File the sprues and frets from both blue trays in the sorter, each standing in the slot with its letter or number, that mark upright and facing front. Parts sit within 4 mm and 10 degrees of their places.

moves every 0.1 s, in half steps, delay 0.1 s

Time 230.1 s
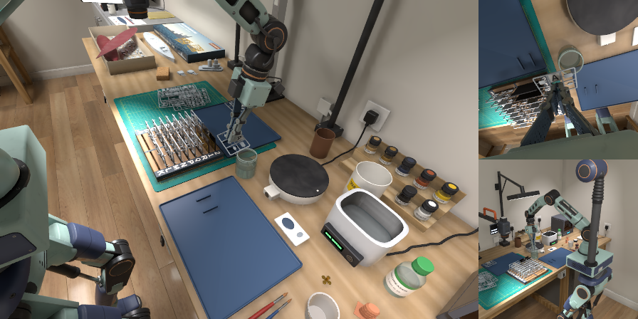C543 R496604392480598501547511412003e444479361

R412500513522508474500
R410500515521508473500
R412500516516508472500
R412500516515508471500
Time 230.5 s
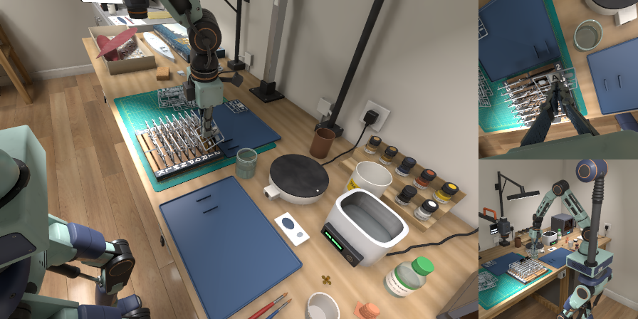C543 R476604395502598519544516412003e428464352

R412500516513510469500
R412502516510510467500
R408502521510508467500
R407500522510508467500e413504528
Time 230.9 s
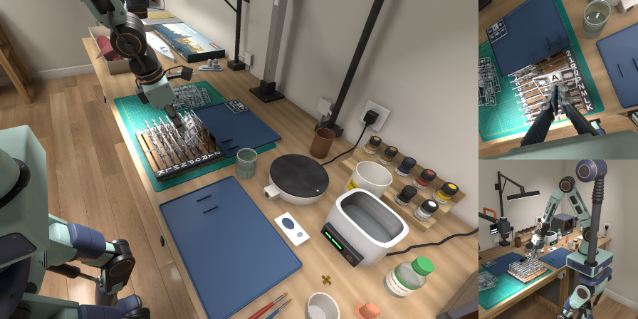C543 R459604398524594526542514410003e416460350

R409502519510506467500
R415502519509502465500
R416502520509498465500
R422504517510496467500
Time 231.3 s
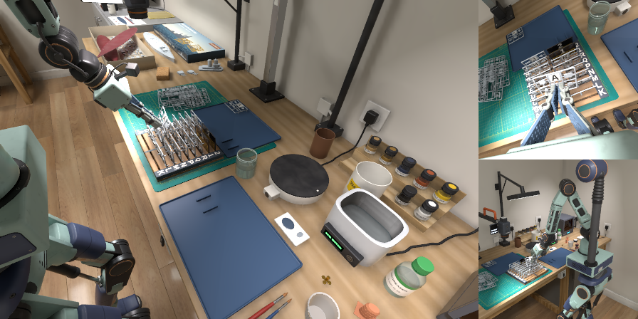C543 R437604403551580532542509410003e393464360

R433512513512494465500
R444522513512492465500
R460536510510492467500
R475546505511492469500
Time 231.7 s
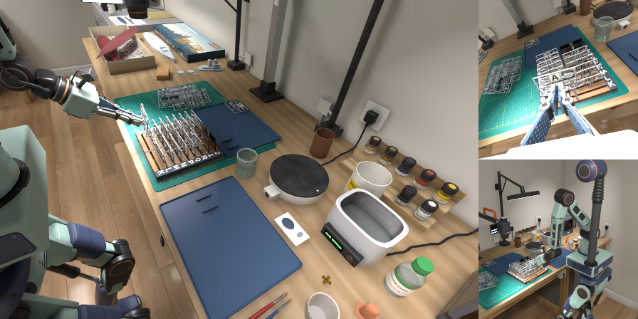C543 R423608406568561541548505413003e373480372

R489548501509492474500e421606545
R497548500507494480500e436596534
R503542503504498490500
R505536504
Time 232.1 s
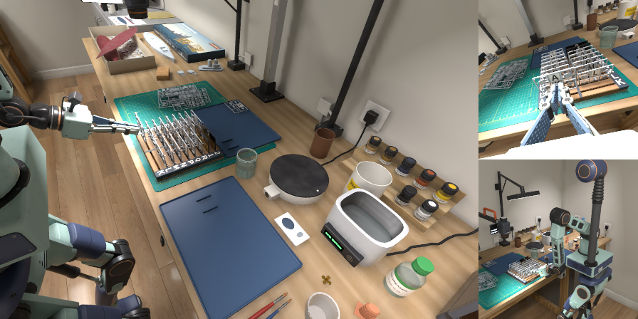C543 R421618406576545547553500415003e360500381

R503522503500498500500
hold
hold
hold
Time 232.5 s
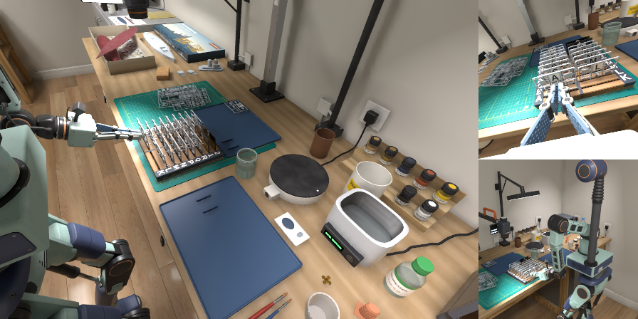C543 R421622407576545548553500415003e359503382

hold
hold
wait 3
R499498502493502496500
R497496503485502495500
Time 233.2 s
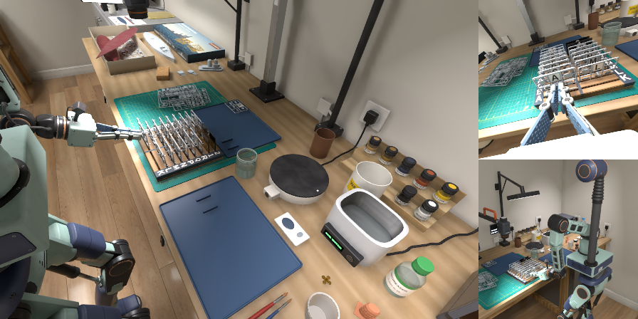C543 R421622407576545547553500415003e359503382

R499502502490502496500
R500510500
R499512502
R497510503
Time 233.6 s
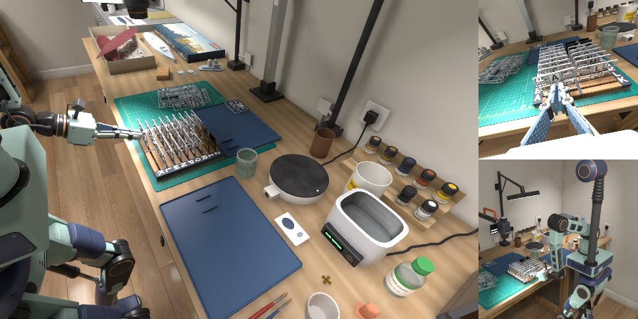C543 R421623407577546544552493415003e360503382

R499510502503500503500
R501512498508500507500
R503514497508498507500
R501514496505500504500
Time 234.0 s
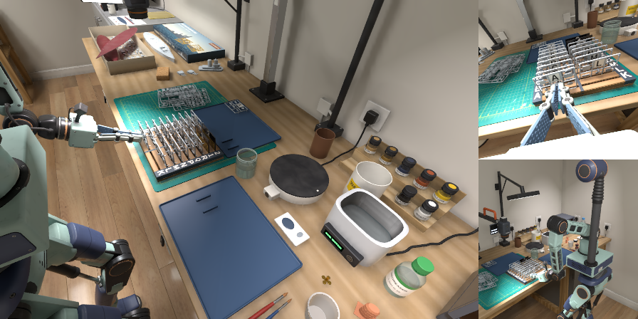C543 R421626407576547546552499415003e359506383

R500508497504500501500
hold
hold
R501500498499500502510
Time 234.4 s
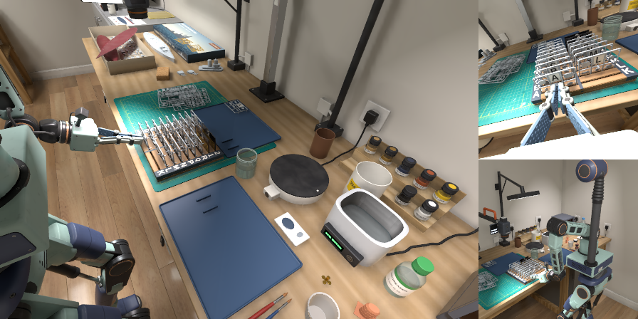C543 R421627407576546547552501415003e359508384

R500502500499500502508
R500502500
hold
R498498499
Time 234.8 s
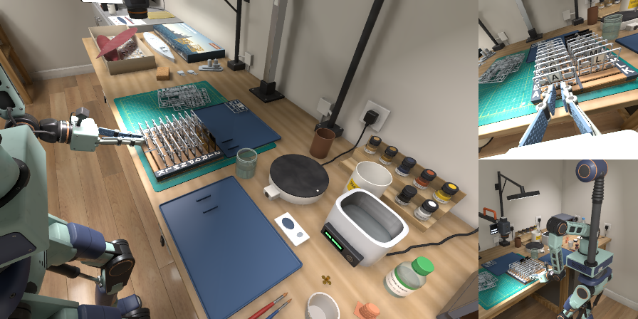C543 R421627407575547547552501415014e359507384

R491490495
R484478491
R485456490
R490442494
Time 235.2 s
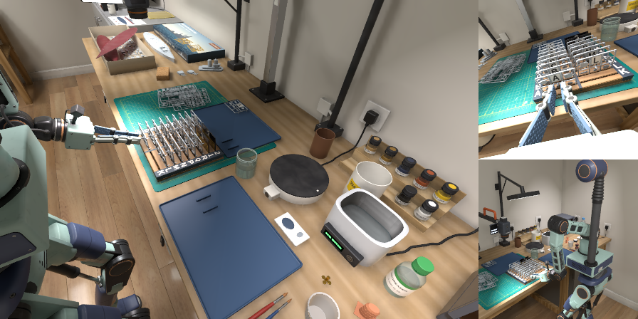C543 R419622405575547547553501415014e359502381

R495446496
R498462499
R500480500
hold
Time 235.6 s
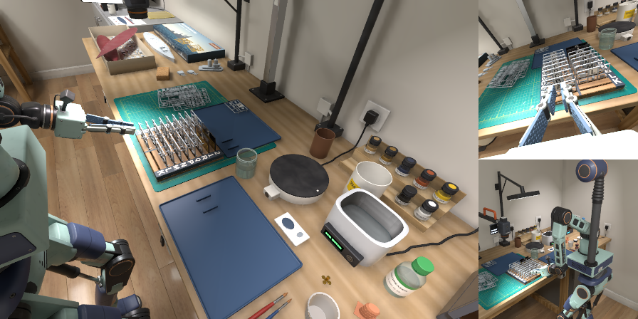C543 R418613405575547547553501415014e361492377

hold
hold
hold
hold
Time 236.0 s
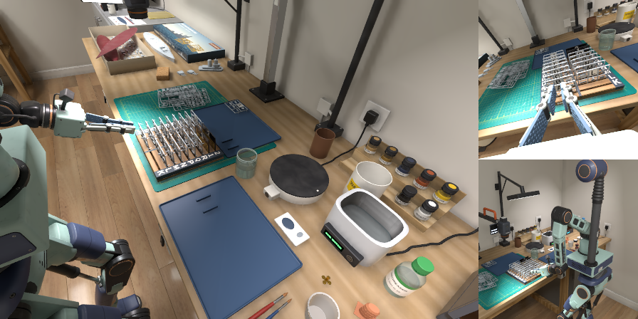C543 R418613405575547547552501415014e361492377

hold
R500498500e498500493
Re503500487
Re509500484
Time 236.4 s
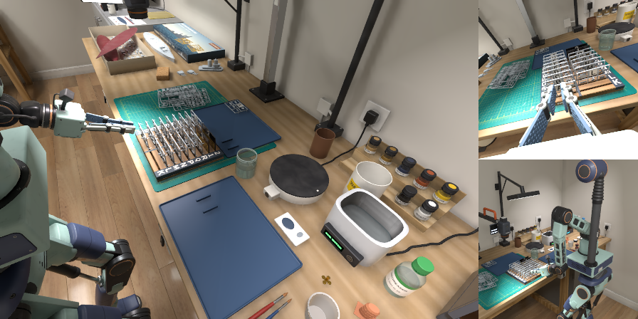C543 R418613405575547547553501415014e361492375

R500498500e511498481
Re514500478
Re515502476
Re515502476
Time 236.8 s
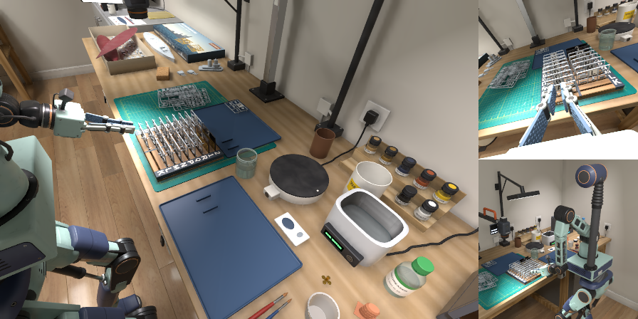C543 R418613405575547547553501415014e364492371

R500500500e515504476
Re515504476
R500500500e511504481
Re507504485
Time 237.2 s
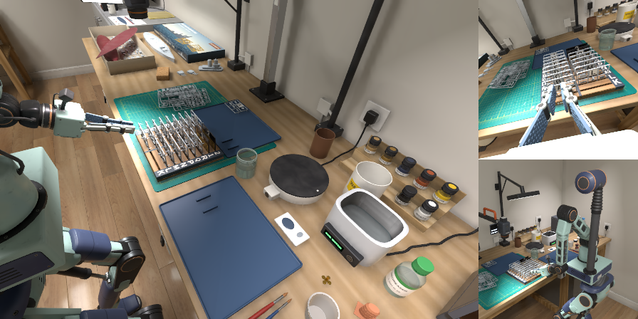C543 R418613405575547547553501415014e367492366

R500502500
hold
hold
R510496501497502503500
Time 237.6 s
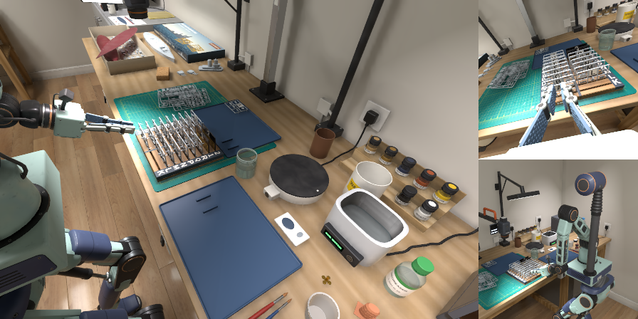C543 R418613405575547547553500415014e368493365

R523490501495506509500
R544482501493508518500
R563474504492510525500
R581470504492512530500
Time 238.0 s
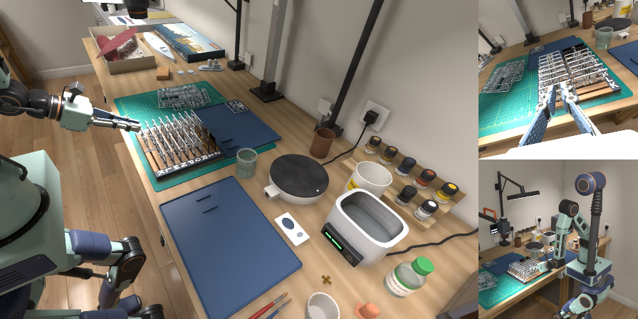C543 R427609405571558540547502412014e380483358

R594472507492510533500
R598478508497502534500
R600482510498494536500
R597488510497488534500
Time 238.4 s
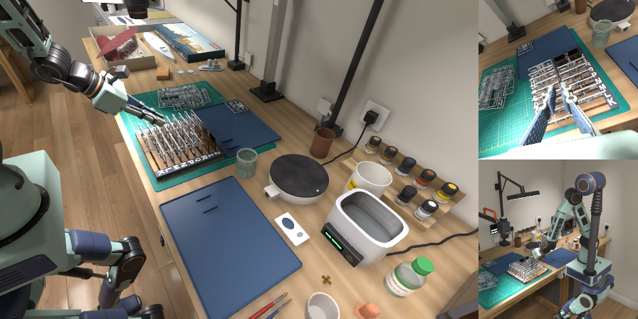C543 R445605407557574535543510410014e396474347

R595494513497486534500
R592498513497486534500e533508508
R588500515495486533500e524520539
R585504518491486532500e532532564
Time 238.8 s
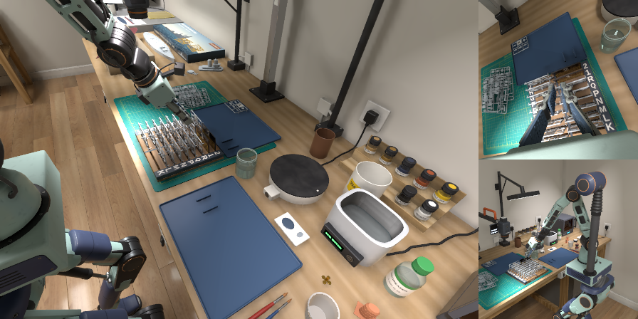C543 R468604410529588538549520415014e408474345

R586508519489486531500e547546580
R584514519484488528500
R581518522478492526500
R576524526475494523500
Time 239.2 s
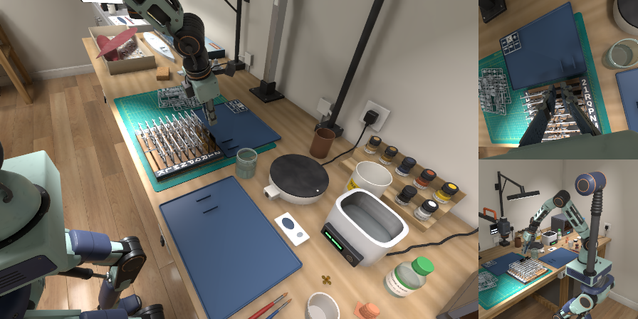C543 R487606414506596527551521417014e419487364

R571524525472496520500
R568526525470496519500
R560524525470496516500
R553522522474498515500
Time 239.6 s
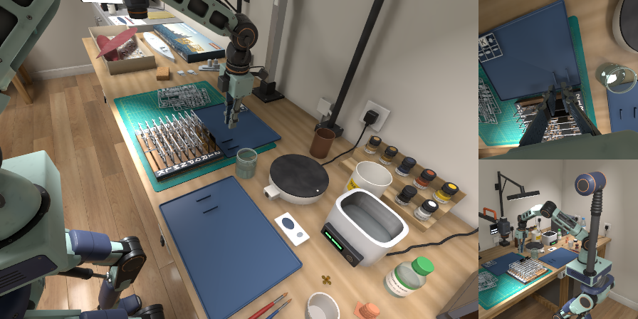C543 R501611418491599507551511415014e432504376

R545518521477498512500
R535514517481498510500
R522510514488498508500
R512504508
